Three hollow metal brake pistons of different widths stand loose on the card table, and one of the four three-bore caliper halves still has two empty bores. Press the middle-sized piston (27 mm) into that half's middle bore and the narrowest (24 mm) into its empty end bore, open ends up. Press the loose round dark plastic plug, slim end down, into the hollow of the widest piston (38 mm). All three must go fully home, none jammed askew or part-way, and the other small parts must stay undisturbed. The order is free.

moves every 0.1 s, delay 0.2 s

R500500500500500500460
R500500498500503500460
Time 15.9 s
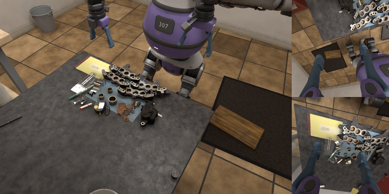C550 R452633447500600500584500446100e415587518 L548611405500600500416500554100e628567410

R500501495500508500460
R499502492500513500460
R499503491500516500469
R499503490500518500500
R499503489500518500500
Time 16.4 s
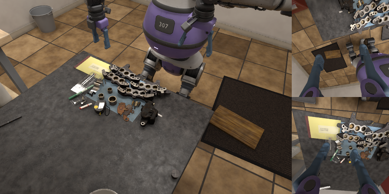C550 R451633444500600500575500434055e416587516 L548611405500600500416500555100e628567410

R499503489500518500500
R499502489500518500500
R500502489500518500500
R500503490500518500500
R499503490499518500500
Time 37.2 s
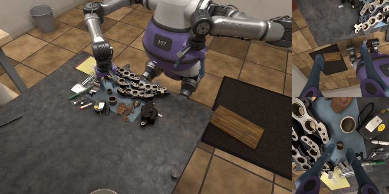C550 R458675413500600500407500463034e436620491 L549638405500600500416500555100e628594410

R500507500
hold
hold
R500499500500500500480
hold
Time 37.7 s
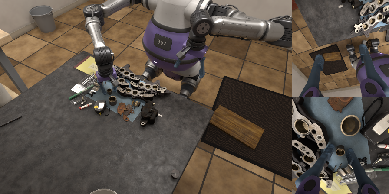C550 R458681414500600500407500462034e436623491 L549638405500600500416500555100e628594410

hold
hold
R500499500
R500494500
R500486500
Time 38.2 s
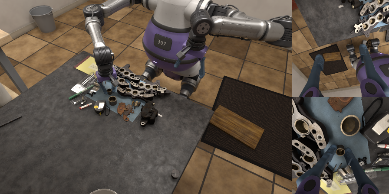C550 R458681414500600500407500463022e436623491 L549638405500600500416500555100e628594410

R500474499
R502466499
R509470499501500499500
R518479499501499498500
R531490497501499496500
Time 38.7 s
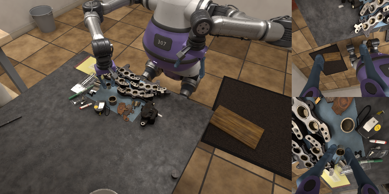C550 R459669413500600500407500463022e436618490 L549638405500600500416500554100e628594410

R542498495502499495500
R549503495503499494500
R551503495503498494500
R549502495502498494500
R543502495502499495500
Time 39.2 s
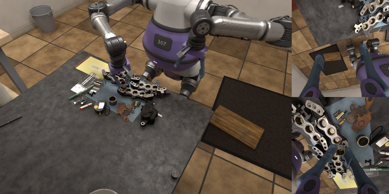C550 R480666411509600504409510461022e444616484 L548638404500600500416500555100e628594410

R531502497501500496500
R519501498
R509500499500499499500
hold
hold
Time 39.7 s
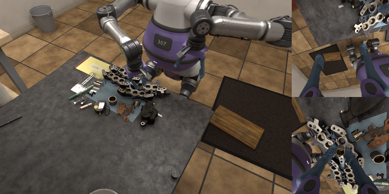C550 R497666409515599507410517460022e455618479 L548638405500600500416500555100e628594410

hold
hold
R501505497
R502509495
R502512495
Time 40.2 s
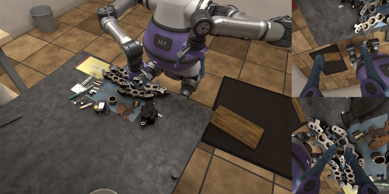C550 R498667409516599507410517459022e456618478 L549638405500600500416500554100e628594410

R502513497
R501511499
R500508500
R500505500
R500503500
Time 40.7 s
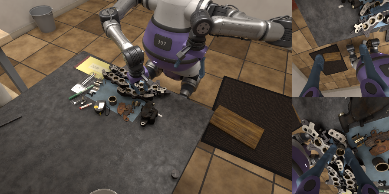C550 R499673407516599507410517459022e459621477 L549638404500600500416500555100e628594410

R498501499
R497501499
hold
hold
R499503499
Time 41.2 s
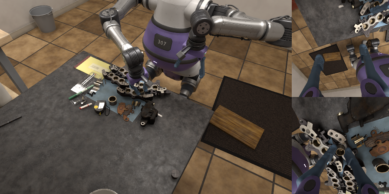C550 R498674407516598507410517459022e459622477 L549638405500600500416500555100e628594410

R498504499499500501500
R499505500499501503500
R499505500498501505500
R499505500497500507500
R499505500497500508500
R500505500497500508500
R500505500497500507500
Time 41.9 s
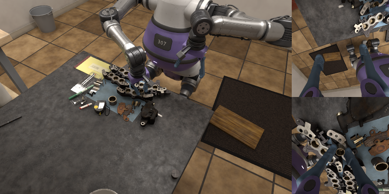C550 R498674407510599504409510459022e458621477 L549638405500600500416500555100e628594410

hold
hold
R500502500
R500501500500500501510
R500500500500500501508
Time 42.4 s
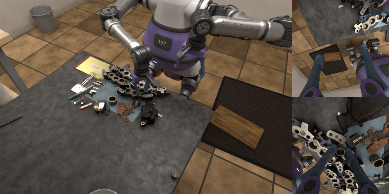C550 R499675407501600500409501459022e459619477 L549638405500600500416500555100e628594410

hold
hold
hold
R500496500
R500492500
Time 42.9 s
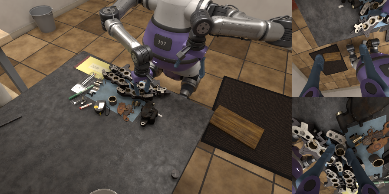C550 R499675407500600500409500459030e459619477 L549638405500600500416500555100e628594410

R500491500
R500492500
R500495500
hold
hold
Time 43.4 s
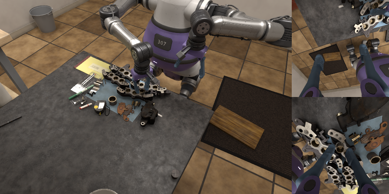C550 R499671407500600500409500459030e459617477 L549638405500600500416500555100e628594410

R500500500500500500469
hold
hold
hold
hold
hold
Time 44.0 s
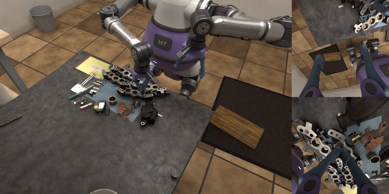C550 R499671407500600500409500459000e459617477 L549638405500600500416500555100e628594410

R500503500
R500507500
R500511500
R500512500
R500517500
R500520500
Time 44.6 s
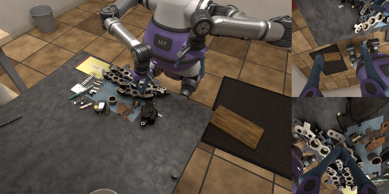C550 R499672407500600500409500459000e459618477 L549638405500600500416500555100e628594410

R500520500
R500519500
R500517499
hold
R499517498
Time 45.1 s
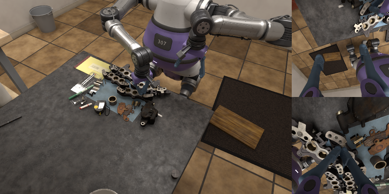C550 R499677408500600500409500459000e459621477 L549638405500600500416500555100e628594410

hold
hold
R497511497 L499501498500492500500
R497503497 L499501498500483500500
R497487498 L499501498501473500500
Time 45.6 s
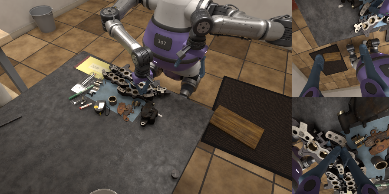C550 R499677408501600500409501459000e459621477 L549638405500600500415500553100e628594410

R498470500 L500500500501465500500
R495465505 L500499501500458500500e502492503
R488472510500500500540 L500500500500453500500
R477483519500500500540 L499500500500450500500
R468490527500500500540 L500500500500449500500
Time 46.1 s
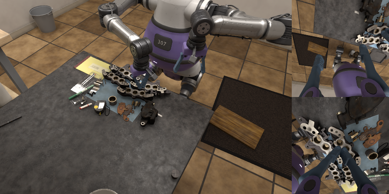C550 R497665409500600500409500459000e458615478 L549638405500600500400500492100e628593411

R463492531501500500540 L500500500500449500500e501493503
R462493532501500500540 L500500500500450500500
R461493533501500500540 L500500500500454500500
R461493534501500500526 L500500500500459500500e500494503
R461493533 L500500500500465500500
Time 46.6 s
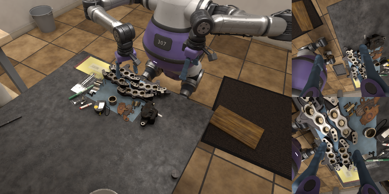C550 R478660424500600499409499459087e437612490 L548638405500600500450500414100e628589412

R461492533 L500500499500471501460
R461492533 L499502493500477503460
R461493533 L497505485500481505460
R461493532 L493508473499483506470
R462493532 L491511461499483507500e499505497
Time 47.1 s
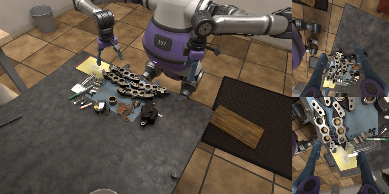C550 R457655443500600500409500459100e419611510 L548639402497600500505500400062e629588413

R465494530 L491514453498484507500e495504496
R468494527 L490514449497484507500
R477496520 L489514448497484507500
R486498512 L489514448497484506500
R493499505 L490514448496483506500
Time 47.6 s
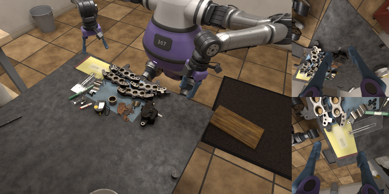C550 R437651459500600500409500459100e410611531 L543645379485599494537500407046e627591411

R498500501500500500500 L490514448495483506500
L490514448495484506500e479507492
L489513447495484506500e474506492
R500500500 L489513448494483505500
L489514448494483505500
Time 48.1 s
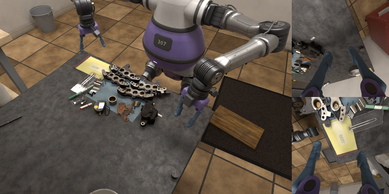C550 R435651461500600500409500459100e409612536 L538653350478596482564501423046e617596406

L490516448494484505500
L490518449493484504500
L490520454493483504500
L491522460493484504500
L494518471492487503500
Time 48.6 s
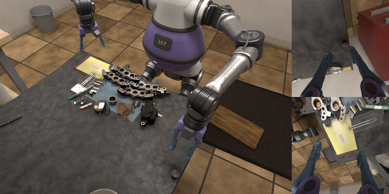C550 R435651461500600500409500459100e409612535 L533662321479591466585500448046e598604402

L496512482493491502500
L498505492495496502500
hold
hold
L499499500
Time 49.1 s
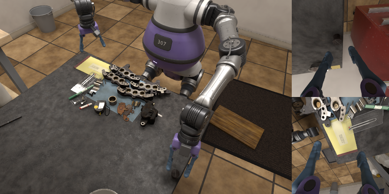C550 R435651461500600500409500459100e409612535 L531669310481586453593500464046e585612402

hold
L499501500
L499506501
L499512502
L500518502
L500521501
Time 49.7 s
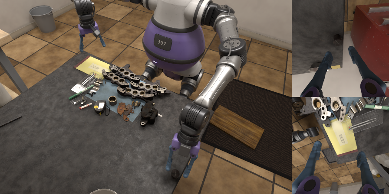C550 R435651461500600500409500459100e409612535 L530671310481586453593500463046e586612402

L500519500
L499514500
L499507500
hold
hold
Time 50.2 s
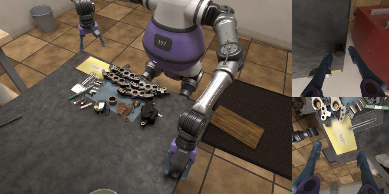C550 R435651461500600500409500459100e409612535 L530680311481586453593500463046e585617402

L501500500500500500474
hold
L500500500
hold
hold
hold
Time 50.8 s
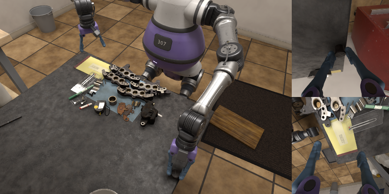C550 R435651461500600500409500459100e409612535 L530680311481586453593500463029e585617402

L500497501
L499491501
L495486506
L487482514500502500500
L480479522500504499500
L475476529501504499500
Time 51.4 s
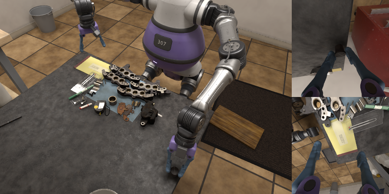C550 R435651461500600500409500459100e409612535 L528676313481586453593500463028e586615402

L471475533501505500500e501474503
L469476534500506500500
L468481536500506500500
L467488537501505500500
L466493537501506500500
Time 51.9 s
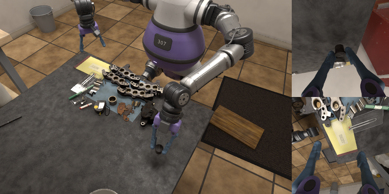C550 R435651461500600500409500459100e409612535 L513663330477586455589499454028e588602403

L465497538500506500500
L465500538500506500500
L465500539500506501500
L465500539500506501500e481493507
L465500538501506500500e479493509
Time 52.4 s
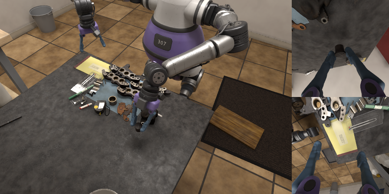C550 R435651461500600500409500459100e409612535 L494660351473586458583500445028e582596405

L465500538501506500500
L466500538500507500500
L466501539500507500500
L465502538500506500500
L467506536500505500500
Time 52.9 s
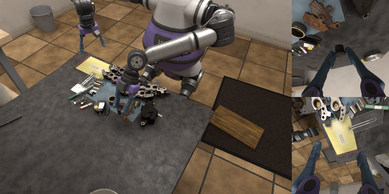C550 R435651461500600500409500459100e409612535 L474660372467586462576500435028e570594410

L470510533500505501500
L476511527500505501500
L485508517
L492505509500501500500
hold
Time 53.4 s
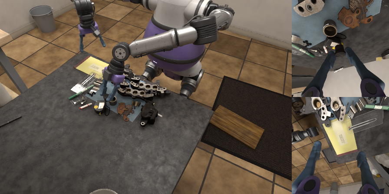C550 R435651461500600500409500459100e409612535 L458665390464586465570500428028e556596415

hold
hold
hold
L504502504
L509506509
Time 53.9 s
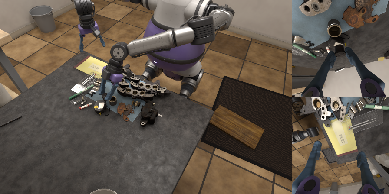C550 R435651461500600500409500459100e409612535 L457665392464586465569500428028e554597416

L514510512e507491498
L515513514e509493497
L510514509e505500497
L504514503e499504499
L500512501
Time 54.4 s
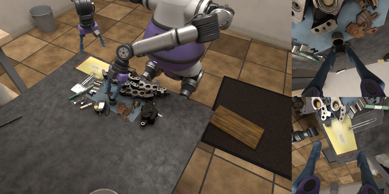C550 R435651461500600500409500459100e409612535 L463670397463586465569500428028e558594415

L499509501
L500508500
hold
hold
L500504499
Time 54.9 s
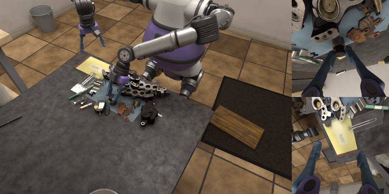C550 R435651461500600500409500459100e409612535 L463674397463586465569500428028e557596415

L499502498501500499510
L499502499501500499509
hold
hold
L500498500
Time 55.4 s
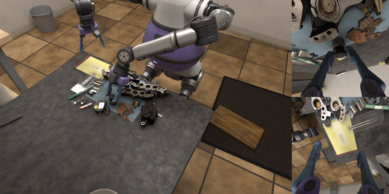C550 R435651461500600500409500459100e409612535 L463674397464587465569500428037e557596415

L500493500501500499500
L500488500503500496500
L501488500506500493500
L501491500508500491500
L501496500510500489500
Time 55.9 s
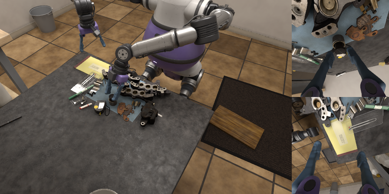C550 R435651461500600500409500459100e409612535 L463671397468589468569500428038e557596415

L500501501512500488500
L500504501513500487500
L500503500512500487500
L500502500510500489500
L501502501508500491500
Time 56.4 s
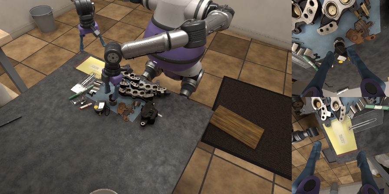C550 R435651461500600500409500459100e409612535 L463670397489599489569500428038e549602419

L501501500505500495500
hold
hold
L500500500499500500463
hold
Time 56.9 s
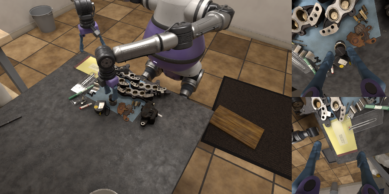C550 R435651461500600500409500459100e409612535 L464670398499600500569501427038e538610427

hold
hold
hold
hold
L500501500
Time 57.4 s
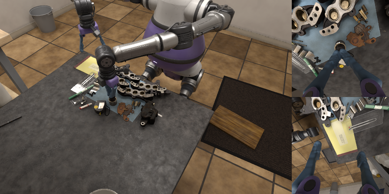C550 R435651461500600500409500459100e409612535 L463670398499600499569500427000e538610427

L500504500
L500508500
L500510500
L500510500
L500515500
L500519500501500499500
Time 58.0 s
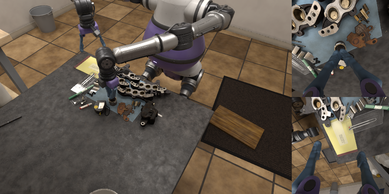C550 R435651461500600500409500459100e409612535 L463672398499600499569500427000e538611427

L500522500
L500524500
L500524500
L500521500
L500518500
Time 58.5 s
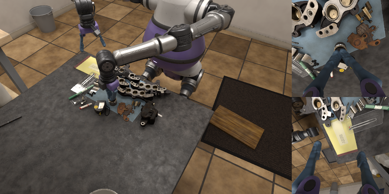C550 R435651461500600500409500459100e409612535 L463676397499600499569500428000e538613427

hold
hold
L502511501
L502504501
L502490500
